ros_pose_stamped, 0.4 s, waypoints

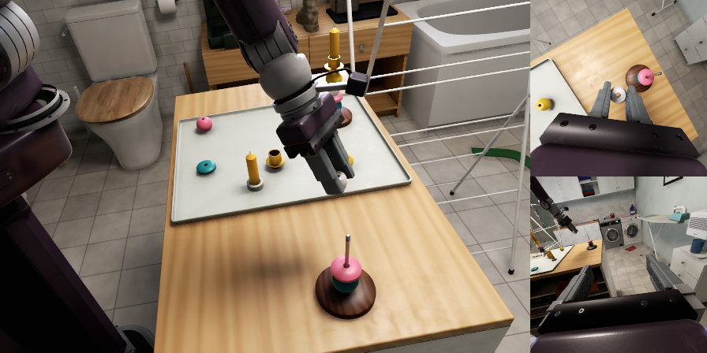R 231 -238 182, 70 71 -7, 71 -70 2, 94. L 427 475 165, 45 10 -89, 21 -98 -1, 28. Base. Camera 693 110 565, -58 49 -65, 70 70 -10
right_pose: {position: {x: 0.2305, y: -0.2381, z: 0.1817}, orientation: {x: -0.672, y: -0.289, z: -0.631, w: 0.258}}
right_gripper: {position: 0.0940}
left_pose: {position: {x: 0.4272, y: 0.4755, z: 0.1653}, orientation: {x: -0.966, y: -0.102, z: -0.235, w: 0.028}}
left_gripper: {position: 0.0283}
base: {forward: 0.0000, left: 0.0000, turn_left: 0.000}

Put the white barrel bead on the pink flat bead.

right_pose: {position: {x: 0.2307, y: -0.2387, z: 0.1815}, orientation: {x: -0.672, y: -0.289, z: -0.632, w: 0.258}}
left_pose: {position: {x: 0.4606, y: 0.4094, z: 0.1823}, orientation: {x: -0.971, y: -0.033, z: -0.237, w: 0.004}}
left_gripper: {position: 0.0000}
